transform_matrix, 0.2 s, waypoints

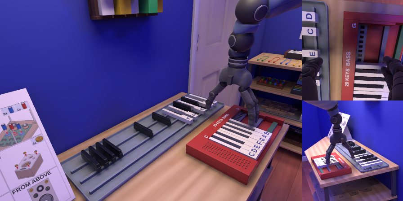R 720 -307 69, 0 0 -100, -100 -5 0, 152, tips 0 -89 177, 15 88 178, -15 87 178. Base. Camera 441 356 438, 66 -61 -43, -69 -73 -3
matrix: 0.054 -0.999 -0.004 0.720 -0.999 -0.054 0.003 -0.307 -0.004 0.004 -1.000 0.069; gripper: 0.152; thumb: 0.000 -0.089 0.177; index: 0.015 0.088 0.178; middle: -0.015 0.087 0.178
base: 0.000 0.000 0.000

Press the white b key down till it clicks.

matrix: 0.054 -0.998 0.017 0.722 -0.999 -0.054 0.004 -0.307 -0.003 -0.017 -1.000 0.060; thumb: 0.000 -0.088 0.177
